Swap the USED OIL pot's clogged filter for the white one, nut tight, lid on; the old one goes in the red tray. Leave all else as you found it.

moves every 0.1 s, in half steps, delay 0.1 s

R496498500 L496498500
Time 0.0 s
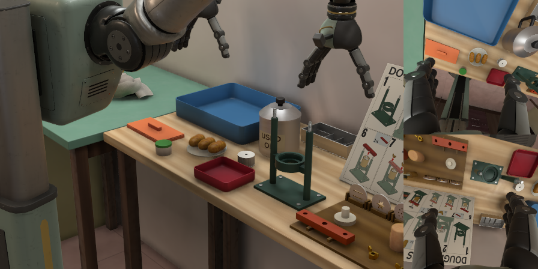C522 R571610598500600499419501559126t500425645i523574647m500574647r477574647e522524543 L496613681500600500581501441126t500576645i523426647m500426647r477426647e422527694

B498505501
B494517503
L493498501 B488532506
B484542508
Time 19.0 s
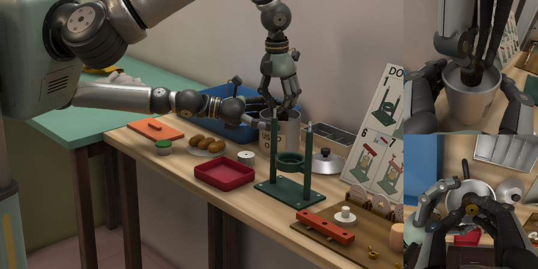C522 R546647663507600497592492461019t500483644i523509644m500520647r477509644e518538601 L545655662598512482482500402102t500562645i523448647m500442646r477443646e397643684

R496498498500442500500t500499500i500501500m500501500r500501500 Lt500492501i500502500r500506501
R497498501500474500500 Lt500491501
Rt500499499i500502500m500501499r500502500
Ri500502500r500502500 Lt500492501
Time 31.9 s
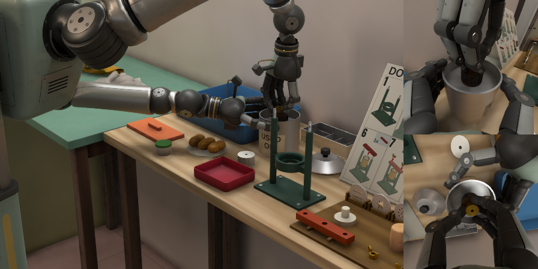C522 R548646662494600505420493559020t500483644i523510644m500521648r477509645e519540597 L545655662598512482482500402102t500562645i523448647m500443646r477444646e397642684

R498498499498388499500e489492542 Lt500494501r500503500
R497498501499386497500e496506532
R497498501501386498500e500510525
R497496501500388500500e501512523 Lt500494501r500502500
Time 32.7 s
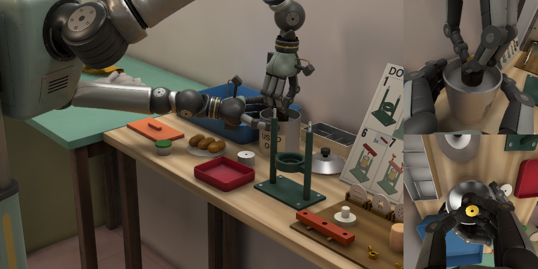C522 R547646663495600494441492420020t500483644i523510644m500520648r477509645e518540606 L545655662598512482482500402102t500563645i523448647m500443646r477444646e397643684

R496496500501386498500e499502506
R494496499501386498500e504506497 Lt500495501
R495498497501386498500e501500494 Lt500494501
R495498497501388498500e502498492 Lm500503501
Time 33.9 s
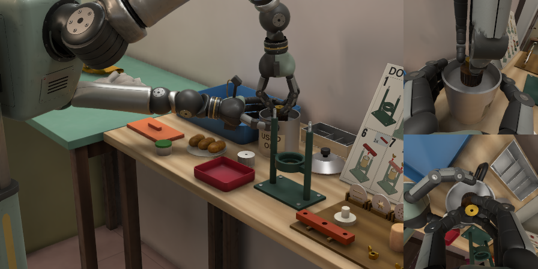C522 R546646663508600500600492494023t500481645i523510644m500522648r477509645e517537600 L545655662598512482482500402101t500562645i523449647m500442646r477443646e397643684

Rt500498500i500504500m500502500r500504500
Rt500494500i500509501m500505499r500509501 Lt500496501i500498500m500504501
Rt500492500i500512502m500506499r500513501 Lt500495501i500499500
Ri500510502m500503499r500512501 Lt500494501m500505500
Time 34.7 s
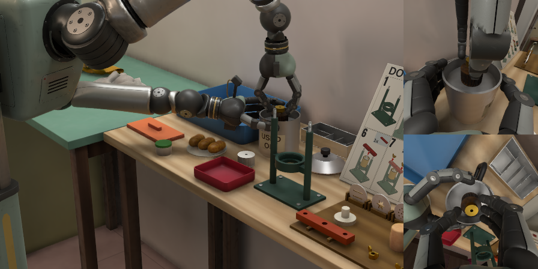C522 R547646663507600498597492476036t500473645i523525646m500526647r477525646e518538601 L545655662598512482482500402101t500562645i523449647m500443646r477444646e397643684

R498498499500608500500i500501500 Lt500495501i500499500m500505501r500504501
R498498499500614500500e513530514 Lt500496501
R498498499500614500500 Lt500496501i500498500m500505501
R500498500500614500500 Lt500496501
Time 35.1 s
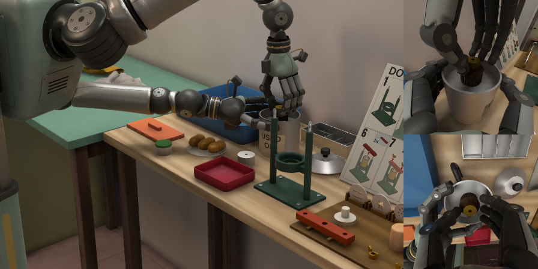C522 R547646663504600494550493414036t500473645i523526646m500526647r477525646e520543603 L545655662598512482482500402102t500562645i523449647m500443646r477443646e397643684

R500496500500618500500e512530507 Lt500495501i500499500
R498498499499618502500 Lt500493501i500501500
R498498499499614502500e505516503 Lt500491501i500502500m500506500r500505500
R498498499500614500500e502506501 Lt500490501
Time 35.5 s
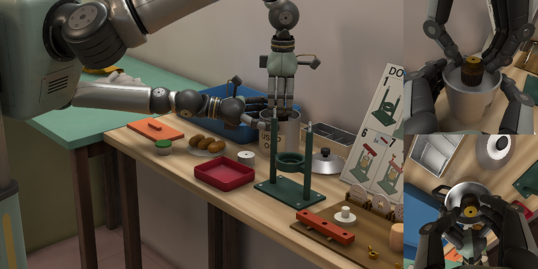C522 R547646663497600493466492406035t500473645i523526646m500526647r477525646e522548602 L545655662598512482482500402102t500562645i523448647m500443646r477444646e397643684

R498496499498616499500 Lt500491501
R497496496500614500500e506508489 Lt500493501
R497498496500616500500 Lt500495501i500499500m500505501r500504501
R496498498500616500500e508510481 Lt500496501
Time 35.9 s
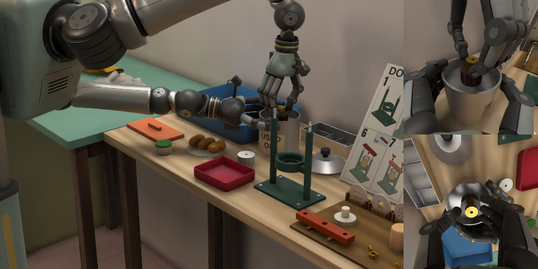C522 R547646663493600497407493464035t500473645i523526646m500526647r477525646e523549599 L545655662598512482482500402101t500561645i523449647m500443646r477443646e397643684

R496498498500616500500e505506482 Li500498500m500504501
R496496498500616500500 Lt500496501
R495498497500614500500e505510478 Lt500495501
R496498498500612500500 Lt500493501i500501500m500505500r500504500
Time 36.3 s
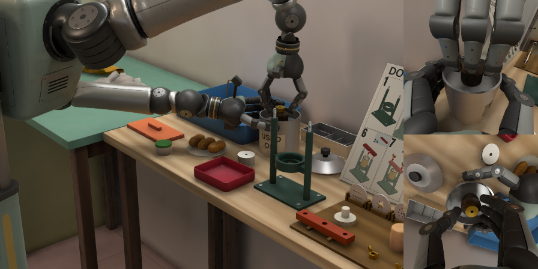C522 R547646662494600503412493548035t500473645i523526646m500526647r477525646e524551593 L545655662598512482482500402102t500562645i523448647m500443646r477444646e397643684

R496498498500612500500 Lt500491501m500506500r500505500
R496496500502610501500e502504488 Li500502500
R496498500502612501500 Li500501500m500506501
R494496499500614500500e500500500 Lt500493501m500505501
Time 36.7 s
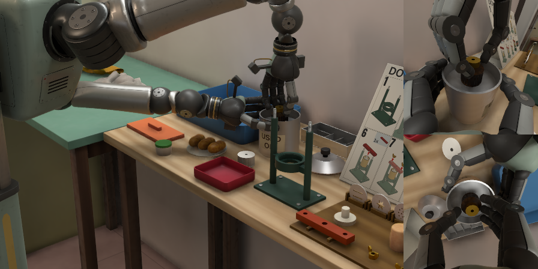C522 R547646662499600507475493597035t500473645i523526646m500526647r477525646e525552589 L545655662598512482482500402101t500562645i523449647m500443646r477444646e397642684

R494498499499612502500t500502500i500499500m500497500r500498500e496490507 Lt500495501i500499500r500504501
R496496500500592500500t500505500i500495500m500494500r500495500e492478514 Lt500496501m500505501
R496498500500568500500t500508500i500492500m500491500r500492500 Lt500497501i500498500m500504501
R496498500500538500500t500511500i500489500m500489500r500489500
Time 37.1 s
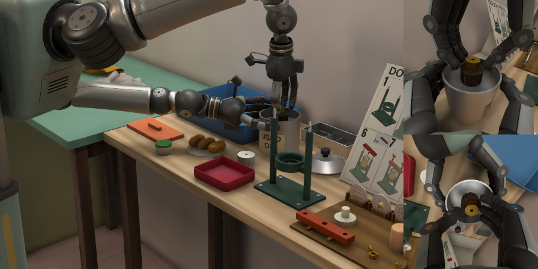C522 R547646662504600506547493588029t500475645i523523646m500522647r477523646e524549590 L545655662598512482482500402102t500562645i523449647m500443646r477443646e397642684

Rt500507500i500494500m500494500r500495500 Lt500495501m500505500
R498498499500502500500t500502500i500495500m500500499r500495500 Lt500491501i500501500r500504500
Rt500502499i500500499m500496499r500499500 Lt500489501i500503500m500506500r500505500
R496498498500494500500t500507497i500498499m500493498r500497499 Lm500506501
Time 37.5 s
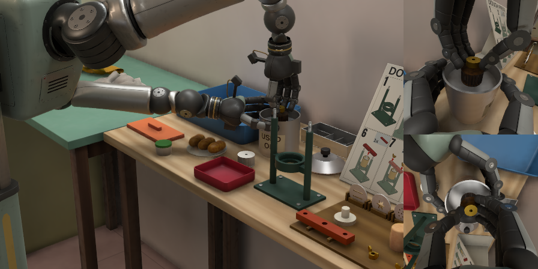C522 R547646662505600506557493582021t500480645i523515646m500519647r477515647e524549590 L545655662598512482482500402101t500562645i523448647m500443646r477444646e397642684

R497498496500468500500t500512495i500496498m500490497r500496498 Lt500491501i500501500
R497498494500440500500t500513495m500490497r500495498 Lt500493501m500506501
R497498496500412500500i500496499m500489497 Lt500495501i500498500m500505501r500504501
R499498497501394498500t500510496m500487496 Lt500496501
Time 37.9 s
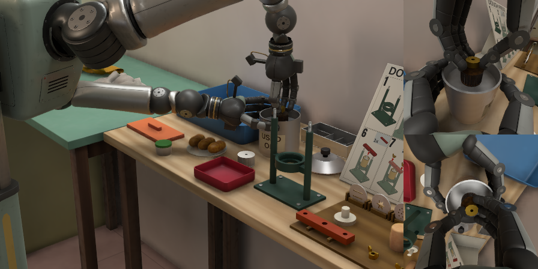C522 R547646662502600507529493595019t500483644i523512645m500520648r477511645e524548590 L545655662598512482482500402101t500562645i523450647m500443646r477444646e397642684

R500498500501386498500t500509497m500486496 Li500498500m500504501r500503501
R500498500500384500500 Lt500496501r500503500
R500498500500384500500r500499500 Lt500495501
R499498502501384498500 Lt500492501i500501500m500505500r500504500
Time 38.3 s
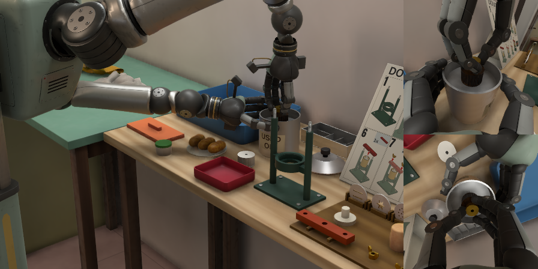C522 R547646662496600506448492585019t500484644i523510644m500520648r477510645e521543594 L545655662598512482482500402102t500563645i523448647m500443647r477444646e397642684

R499498502499384497500 Lt500491501
R497498501499384497500
R497498501500384500500e481484547 Lt500492501
R497498501500386500500e492500536 Lt500493501m500504500r500503500
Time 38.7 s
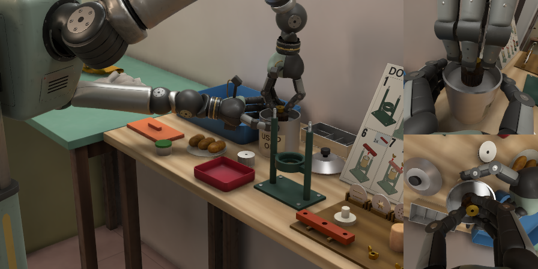C522 R548646663493600501401493516019t500484644i523510644m500520648r477509645e517538602 L545655662598512482482500402101t500563645i523449647m500443646r477444646e397642684

R497498501501382498500e500512525 Lt500494501i500499500m500503500
R497498501501386498500i500499500m500485495e506518519 Lt500495501r500502500
R496498500499384497500e505516516 Lt500496501
R496498500501384498500e501508514 Li500499500
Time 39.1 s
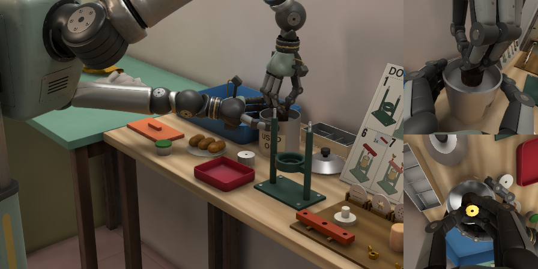C522 R548646663494600495424492435019t500483644i523510644m500520648r477509645e518540606 L545655662598512482482500402102t500563645i523448647m500443646r477444646e397642684

R495498502501384498500e500506512
R494498499501386498500e499502506 Lt500496501i500499500
R494498499501386498500e500502500
R495498497501384498500e503504495
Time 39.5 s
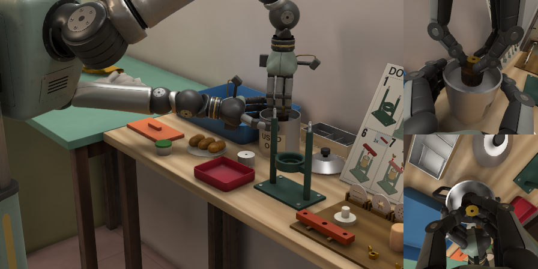C522 R547646663500600492500492400019t500483644i523509644m500520647r477509645e517540606 L545655662598512482482500402102t500564645i523448647m500443646r477444646e397643684

R495498497501384498500e502498492 Lt500494501m500503501
R495498497500382500500e504500489
R495498497500382500500 Lt500493501i500501500
R495498497500388500500e495488488 Lt500492501m500505501r500504501
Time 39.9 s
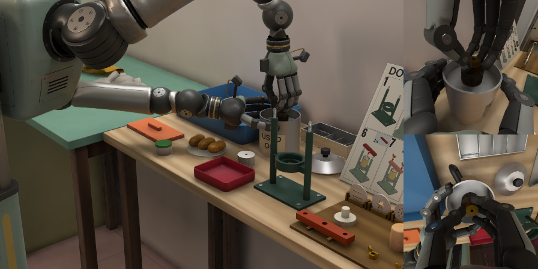C522 R546646663506600495576492435019t500483644i523509644m500519647r477509645e518538603 L545655662598512482482500402102t500563645i523447647m500443646r477444646e397642684

R495498497501406498500 Lt500491502i500502500m500506501r500505501
R496498498502430501500
R496494498500462500500 Lt500491501i500502500
R496492498
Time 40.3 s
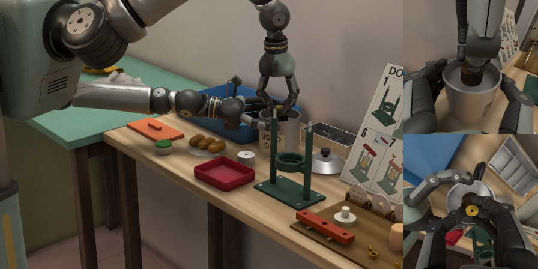C522 R546646662508600499599492492019t500483644i523509644m500520647r477509645e516536601 L545655662598512482482500402101t500562645i523449647m500443646r477444646e397643684

hold
hold
R497494501 Lt500493501i500499500
R497484501 Lt500494501m500506500
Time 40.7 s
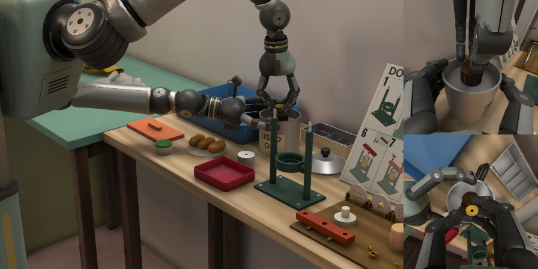C522 R546645662508600499599492494019t500483644i523509644m500520647r477509644e516535601 L545655662598512482482500402101t500561645i523450647m500443646r477443646e397643684

R496472498502504501500 Lt500495501m500505500r500504500
R497464489502522501500 Li500499500
R501462478502546501500 Lt500495501
R503476470503568504500e511510472 Lt500496501i500499500
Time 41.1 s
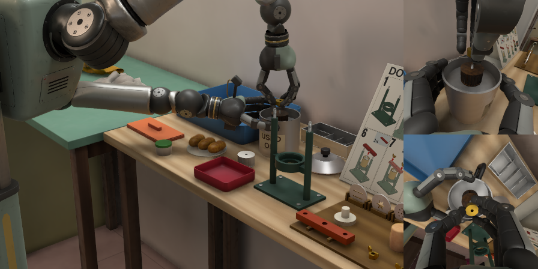C522 R547638660507600499597493477019t500483644i523509644m500520647r477509645e515533597 L545655662598512482482500402102t500562645i523449647m500443646r477444646e397643684

R504496463503582504500e519524469 Lm500504501r500503501
R506510460501586503500e520528472 Lt500496501i500498500
R504512459500586504500e517528473 Li500499500
R503512461498588504500e515528472 Lt500493501i500501500m500505500r500504500
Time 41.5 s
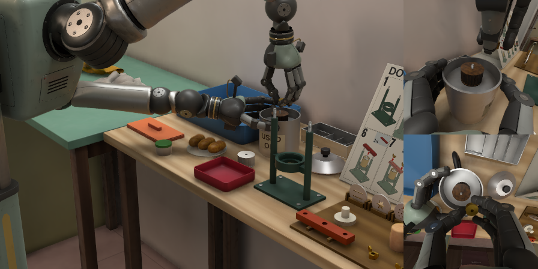C522 R548639653504600498571496430019t500483644i523509644m500520647r477509645e519538589 L545655662598512482482500402102t500563645i523448647m500443646r477444646e397642684

R503512461499590502500 Lt500490501i500502500m500506500r500506500
R503514461497590501500 Lt500488501i500503500m500507500
R502516458497588501500 Lt500489501m500507501
R504524459497588501500 Lt500492501i500501500m500506501
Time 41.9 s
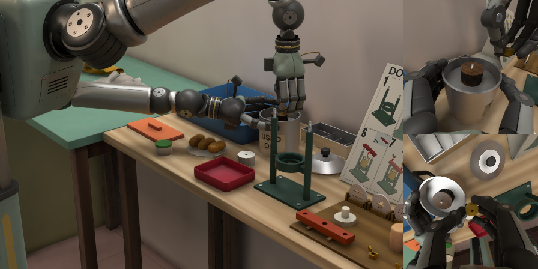C522 R549642645500600496512496401019t500483644i523509644m500520647r477509645e522544582 L545655662598512482482500402101t500561645i523450647m500443646r477443646e397643684

R503532461496588500500 Lt500494501i500499500m500506501r500505501
R502552462496582500500 Lt500496501i500498500m500505501
R501572469496568500500e518550492 Lt500496501r500504501
R500586479497542501500e517548507 Lt500497501i500498500
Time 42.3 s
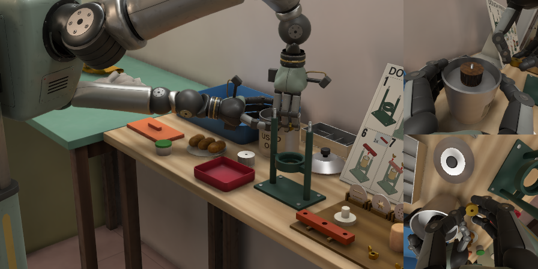C522 R550652636497600494452493413019t500483644i523509644m500520647r477509644e525552578 L545655662598512482482500402102t500562645i523449647m500442646r477443646e397642684

R499588493e515544519
R498572499e510530524 Lt500494501
R496550500501500498500e505514523 Lt500492501i500501500m500505500r500504500
R496532498e502504522 Lt500490501i500502500m500506500r500505500
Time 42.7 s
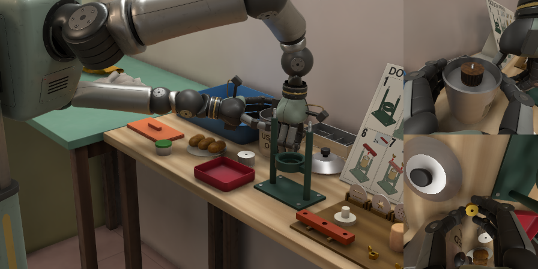C522 R551670635495600494442492419019t500483644i523509644m500520647r477509644e527558582 L545655662598512482482500402102t500563645i523448647m500443646r477444646e397643684

R496522498e501502519 Lt500490501
R496510498500500500500 Lm500507501
Lt500493501m500506501
Lt500495501i500499500r500505501
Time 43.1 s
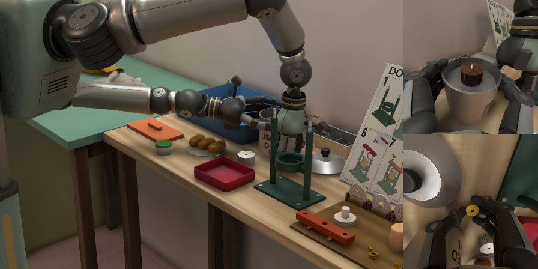C522 R551674635496600494441493419019t500484644i523509644m500520648r477509644e527558584 L545655662598512482482500402101t500562645i523449647m500442646r477443646e397643684

Lt500496501m500505501r500504501
R498498499 Lt500497501i500498500
Lt500496501
hold
Lm500504500r500503500
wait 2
Rt500509497m500484495
hold
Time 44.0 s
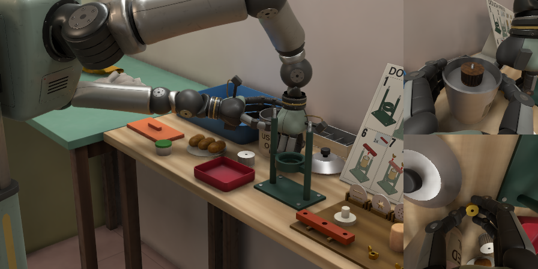C522 R551674635496600494441492419019t500484644i523509644m500520648r477509644e527558584 L545655662598512482482500402102t500563645i523448647m500443646r477444646e397643684

Rt500508497m500485495
Rt500504499m500492498 Lt500493501i500501500m500505501
R496500498t500499500m500499500 Lt500492501r500504501
Ri500501500m500501500r500501500
Rt500499500
Rt500499500i500502500m500500499r500502500 Lm500506501r500505500
Rt500498500i500503500m500501499r500503500 Lt500492501i500501500m500507501r500506500
Rt500493500i500507500m500504499r500507500
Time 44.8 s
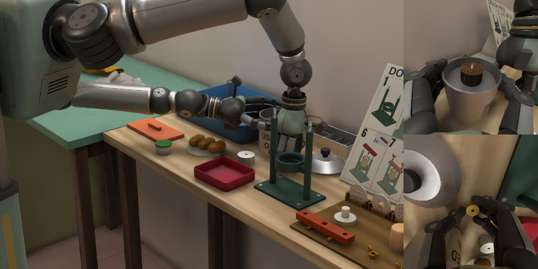C522 R551674635496600494441492419022t500483644i523511644m500523648r477511644e527558584 L545655662598512482482500402101t500562645i523449647m500443646r477444646e397643684

Rt500487500i500512501m500507499r500513501
Rt500485501i500512502r500513502 Lt500493501m500506501r500505501
Rt500485502i500509502m500502500r500510502 Lr500504501
R497500501t500487501i500506501m500499500 Lt500494501i500499500m500505501
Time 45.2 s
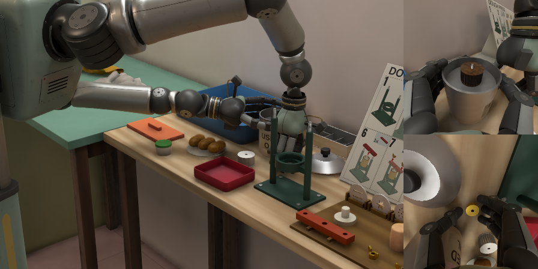C522 R551674635496600494441493419039t500472644i523524646m500528647r477524646e527558583 L545655662598512482482500402101t500562645i523449647m500442646r477443646e397643684

Rt500489502m500498500 Lt500495501
Lt500494501
R498500499r500501500 Lt500493501i500501500m500506500r500505500
Rt500494502 Lt500492501m500507500r500506500
R498500499t500496501 Lt500491501
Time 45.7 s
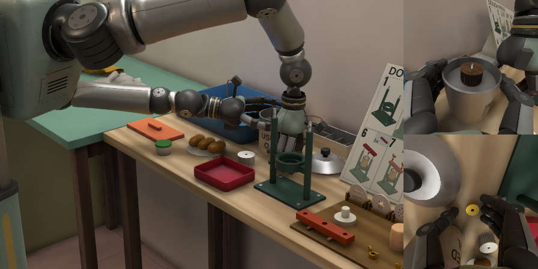C522 R551673635496600494441493419042t500467645i523526646m500527647r477526647e527558583 L545655662598512482482500402101t500562645i523449647m500443646r477444646e397643684

Rt500497501 Lt500492501m500506501r500505501
R497500501t500498501 Lt500493501i500499500m500505501r500504501
R497492501t500499501 Lt500495501
R497480501t500500501 Lt500496501m500505501
R496458498t500504500
R496434500t500506499 Lt500494501
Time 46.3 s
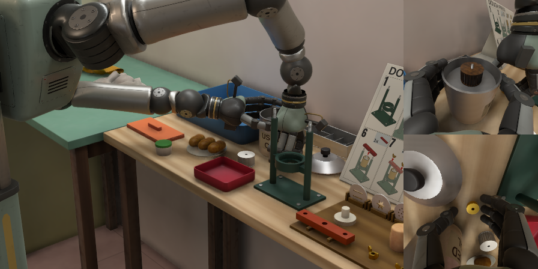C522 R551671635496600494441492420043t500466646i523526646m500527647r477526647e526556582 L545655662598512482482500402102t500562645i523449647m500443646r477443646e397643684

R496418503500502500500 Lt500493501m500506500
R496414507500506500500t500502499i500502500m500501500r500502500 Lt500492501i500501500r500505500
R493416521501518498500t500497500i500505500m500505500r500505500 Lt500491501
R492418539499536497500t500494500i500507500m500507500r500507500 Lt500492501m500506501
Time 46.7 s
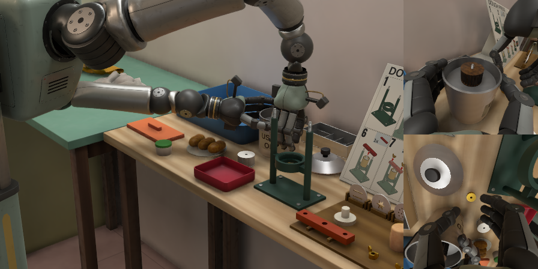C522 R551654636496600494438493422039t500471645i523527646m500527647r477527647e524548579 L545655662598512482482500402101t500562645i523449647m500443646r477444646e397643684

R491430559500556496500 Lt500493501
R488444580503574495500m500503500 Lt500495501i500499500m500505501r500504501
R488460589503582495500e492482569 Lt500496501
R488472589502584496500 Li500498500m500504501
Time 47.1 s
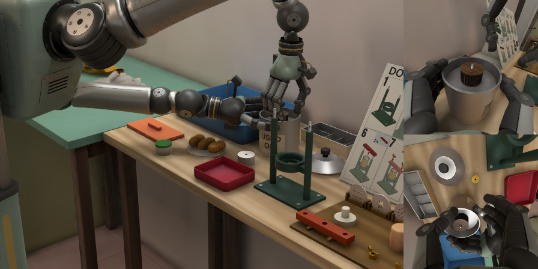C522 R549640650498600497410497457050t500466645i523533646m500533647r477533647e522543589 L545655662598512482482500402101t500562645i523449647m500442646r477443646e397643684

R490498568504564497500 Li500499500
R492534535504536497500 Lt500493501m500505500
R496550507 Lt500491501i500502500m500506500r500505500
R498544499502502501500m500499500 Lt500489501m500507500r500506500
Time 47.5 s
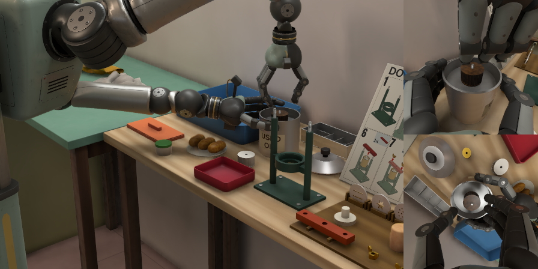C522 R547643663499600499400499495050t500465645i523533646m500533647r477533647e522546597 L545655662598512482482500402102t500562645i523448647m500443646r477444646e397643684

R498532499t500504500i500497500m500496500r500496500 Lt500490501m500507501
R496524500t500507500i500493500m500493500r500493500 Lt500492501
R496514498t500510500i500490500m500490500r500490500 Lt500494501i500499500m500506501r500505501
R498506499t500512500i500489500m500501500r500488500 Lt500495501m500505501r500504501
